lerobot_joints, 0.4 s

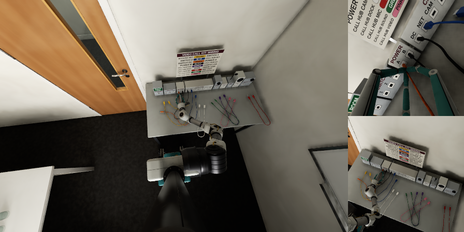R joints 30 28 -74 62 -64 -42 -51, 720 -156 40, 97 0 -24, -24 0 -97, 2, tips 0 -6 198, 7 4 199, -7 5 199. Torso joints 484. Base. Camera 29 -15 1203, 36 -4 -93, -13 -99 0
{"j1.pos": 29.5, "j2.pos": 28.3, "j3.pos": -73.9, "j4.pos": 62.0, "j5.pos": -64.3, "j6.pos": -42.3, "j7.pos": -51.1, "grip.pos": 1, "thumb_x.pos": 0.0, "thumb_y.pos": -5.6, "thumb_z.pos": 198.4, "index_x.pos": 6.6, "index_y.pos": 4.1, "index_z.pos": 199.0, "middle_x.pos": -7.2, "middle_y.pos": 4.7, "middle_z.pos": 198.9, "t1.pos": 484.2, "forward.pos": 0.0, "left.pos": 0.0, "turn_left.pos": 0.0}

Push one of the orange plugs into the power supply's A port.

{"j1.pos": 31.0, "j2.pos": 27.1, "j3.pos": -73.8, "j4.pos": 59.3, "j5.pos": -64.7, "j6.pos": -41.0, "j7.pos": -49.9, "grip.pos": 0, "thumb_x.pos": 0.0, "thumb_y.pos": -5.4, "thumb_z.pos": 198.3, "index_x.pos": 3.4, "index_y.pos": 1.8, "index_z.pos": 197.6, "middle_x.pos": -3.3, "middle_y.pos": 2.1, "middle_z.pos": 197.8, "t1.pos": 484.2, "forward.pos": 0.1, "left.pos": 0.2, "turn_left.pos": 0.0}
